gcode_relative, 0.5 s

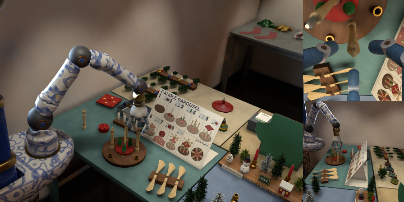R 475 -240 912, 5 -3 -100, 92 -38 5, 48, tips 0 -32 146, 28 16 146, -28 16 147. Base. Camera -660 -1124 1937, 70 50 -51, 62 -78 9

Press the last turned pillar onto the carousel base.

G91 G1 X-2.7 Y15.6 Z60.9 A0.4 B0.3 C0.0 S47.6
